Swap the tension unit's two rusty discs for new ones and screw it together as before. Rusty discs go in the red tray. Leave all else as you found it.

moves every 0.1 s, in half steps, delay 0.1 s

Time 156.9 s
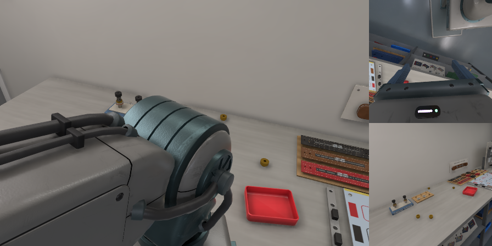C536 R501586291500600500400500494110e446514223

hold
R500496500
R500484500e500484500
R500470500e500468500
R500458500e500458500
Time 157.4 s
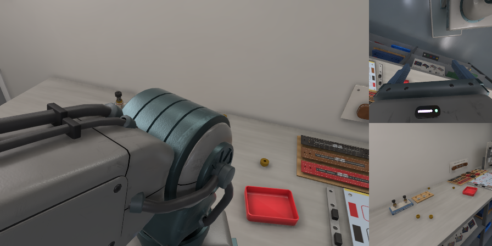C536 R501584291500600500400500494110e446513223

R500448500e500458498
R500448500e500458498
R500456500e500458500
R500458500e500458500
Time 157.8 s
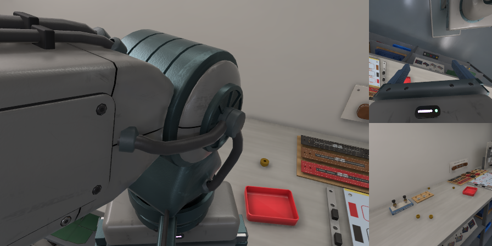C536 R501573291500600500400500494110e446504223

R500460500e500458500
R500458500e500458500
R500460500e500458500
R500460500e500458500
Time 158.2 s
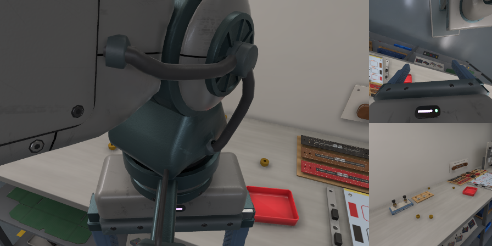C536 R501565291500600500400500494110e446495223

R500460500e500458502
R500466500e500458502
R500480500e500468502
hold
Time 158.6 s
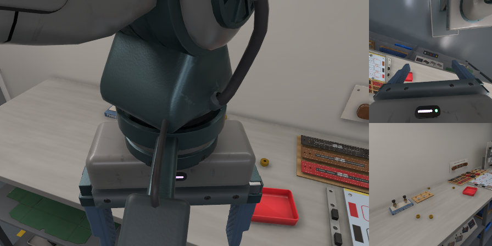C536 R501556291500600500400500494110e446485223

hold
hold
hold
hold
B502500503
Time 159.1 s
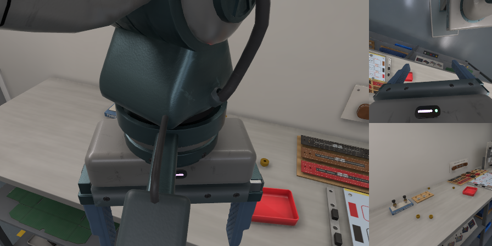C536 R501556291500600500400500494110e446484223

B508500514
B517500530
B527501547
B535502560
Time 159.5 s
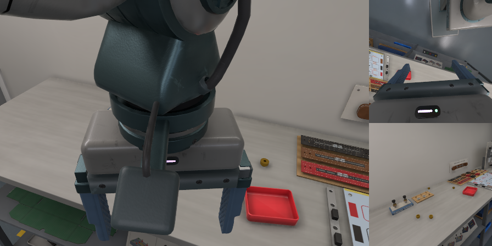C536 R498556296500600501400500491110e446484227

R498500504 B539503568
B541503570
B541503568
R500500500 B538502562
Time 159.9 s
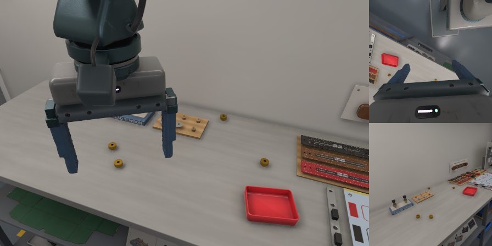C536 R481556322500600501404500471110e443484243

B532502554
B524501541
B515501526
hold
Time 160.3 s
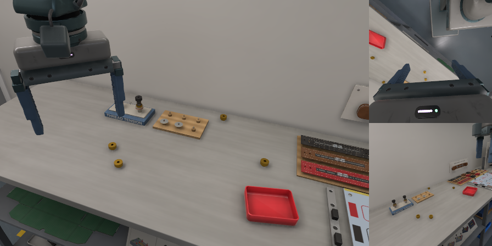C536 R463556340500600500410500457110e438484257

R504500496 B503501494
B505500481
B510500469
B514500459
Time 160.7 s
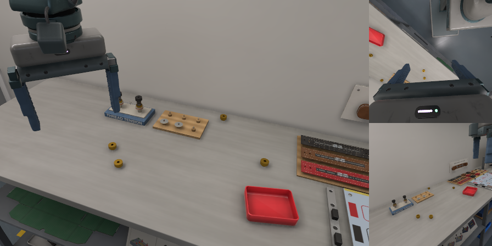C536 R462556342500600501410501456110e437484259

B518500450
R502498500 B521499440
B524499431
B526499425
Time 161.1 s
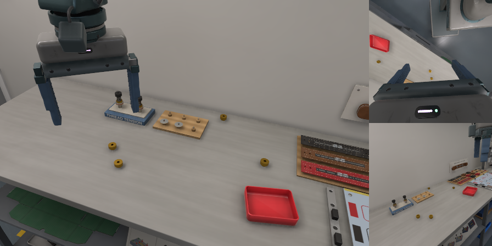C536 R470556345500600501405500469110e434484265

B527498421
B528498417
B529498416
B529498418
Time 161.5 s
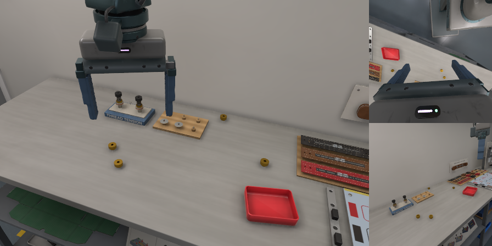C536 R482556345500600500401500488110e431484276

B527498419
B526498423
R500500498 B524498430
B522498438
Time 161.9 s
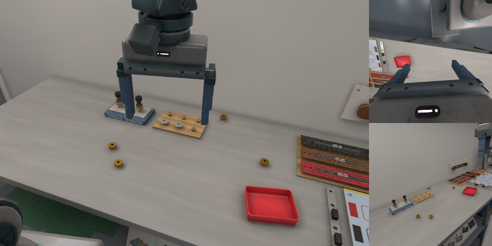C536 R497556343500600500401500511110e431484287

B518498448
B515499458
B511499470
B507499481
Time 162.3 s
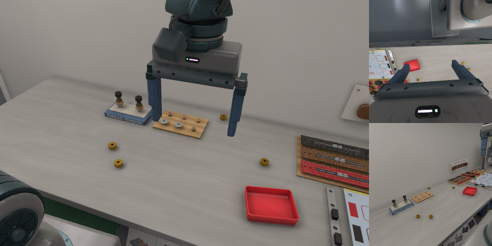C536 R508556338500600500405500530110e433484295

R500500502 B503499492
hold
hold
hold
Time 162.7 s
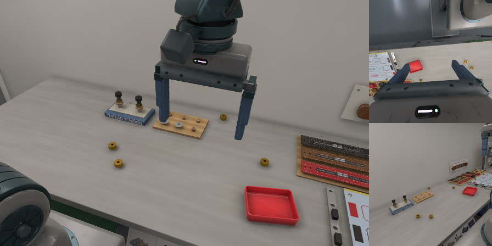C536 R510556338501600500406500534110e433484297

hold
R497504510 B500500500
R492508521500498500500
R486514539500496500500
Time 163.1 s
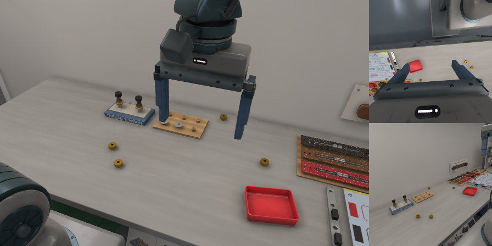C536 R510556338501600500406500533110e433484297

R480520556500496500500
R474528576500494500500
R470534589500492500500
R468536595500492500500
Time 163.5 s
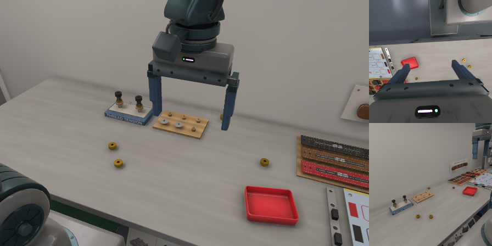C536 R506561350501600500405501530110e435483300

R466534595500492500500
R466534595500492500500
R468536597502492500500
R468536597502492500500
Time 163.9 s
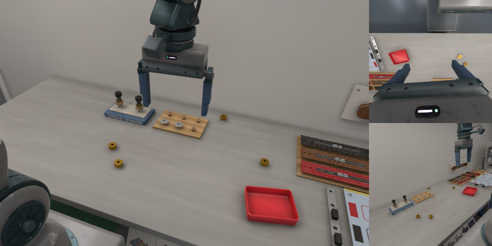C536 R499568371501600499403501524110e440482311

R466536597500492500500
R466536595500492500500
R468536597502494500500
R468534595502494500500
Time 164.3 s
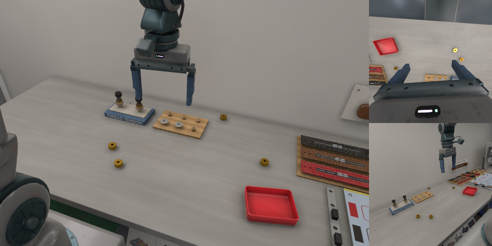C536 R491576392501600499402501518110e444483326

R468536595500492500500
R468536597500492500500
R466536597502492500500
R468536597502492500500
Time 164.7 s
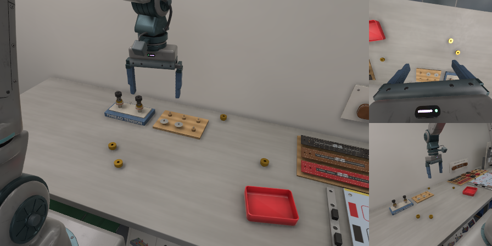C536 R484584413500600499401500513110e446488343

R468536597502492500500
R468536597500492500500
R466536595500492500500
R466536595502492500500
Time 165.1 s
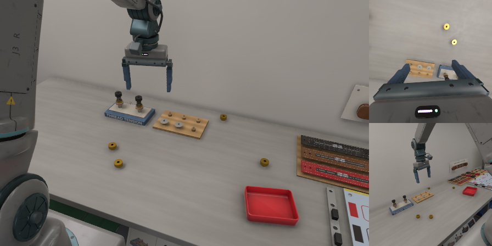C536 R478591431500600500400500508110e447495360

R468536597502492500500
R468536597500492500500
R468536597500492500500
R468542593502490500500
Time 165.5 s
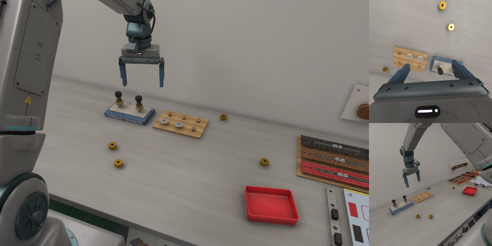C536 R469600454500600499400500501110e447507377

R469546587502490500500
R477550568
R485548549
R491536525
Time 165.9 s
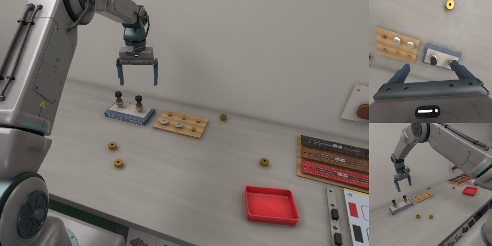C536 R463609472500600499400500496110e446523391

R497524510
R500512502
R500506500
hold
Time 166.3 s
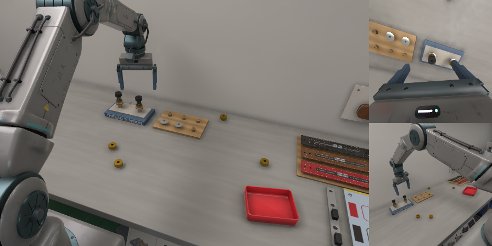C536 R462615476500600500400500496110e446529394

R500500498
hold
hold
hold
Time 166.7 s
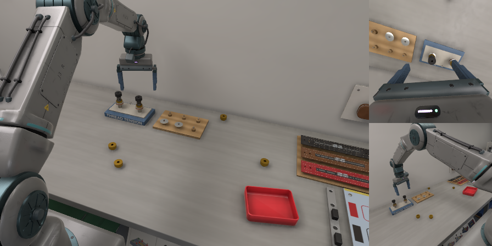C536 R462616476500600500400500496110e446528394

hold
R500500500
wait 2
R500504500500498500492
R500506502500498500468
R498512504
R495516506500502500475
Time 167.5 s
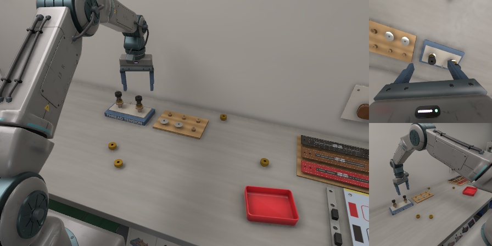C536 R462616476500600500400500495078e446529395

R495518506
R497520506500500498490
R498528504
R498534502
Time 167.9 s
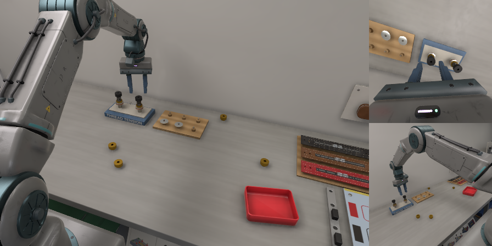C536 R461620477500600500400500496042e445532396

R498532500
R500526500
R500516500
R500508500
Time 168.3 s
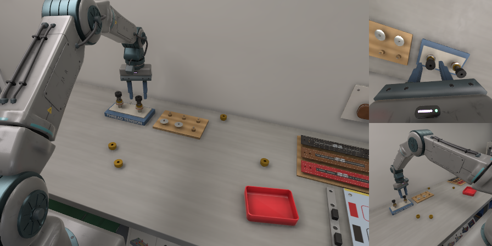C536 R461626478501600500400500495042e445535398

hold
hold
R500500500500500500474
hold
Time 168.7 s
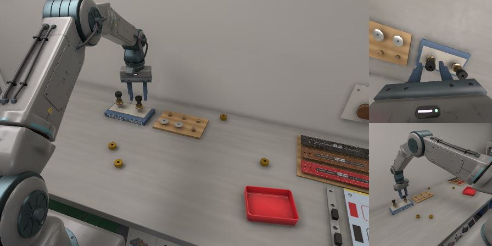C536 R461628478500600500400500495042e445535398

hold
hold
hold
R500500500500500500492
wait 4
R500500500500476502500
R500500500500450502500e506500499
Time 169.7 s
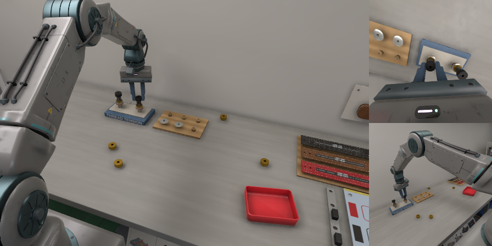C536 R461628478501600500400500495024e445535398

R500500500500424502500
R500500500500408502500
R500500500500400502500
R500500500498398502500
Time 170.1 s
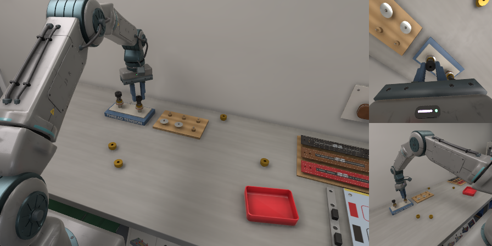C536 R461628478500600500415500447024e448535398

R500500500498396502500
R500500500498396502500
R500500500500398502500
R500500500498398502500
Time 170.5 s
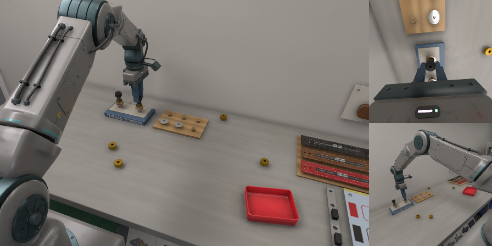C536 R461628478501600500476500403024e453535397

R498500500498398502500
R498500502498398502500
R498500502498398502500
R498502502500396502500
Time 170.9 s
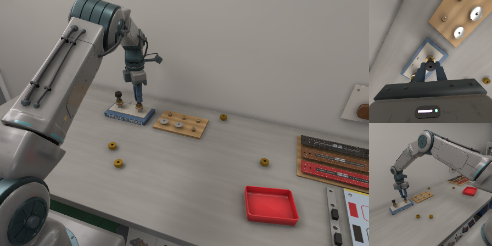C536 R461628477501600500549500413024e459536396

R498502502500396502500
R498502502500404502500
R498500502500440502500
hold
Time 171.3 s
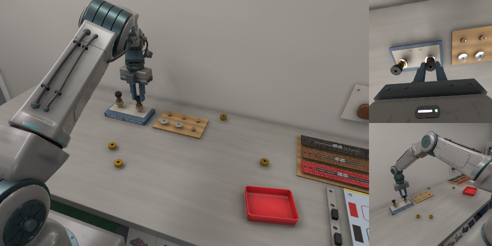C536 R461628477501600500595499469024e464538395

hold
R498502502500500502500
hold
hold
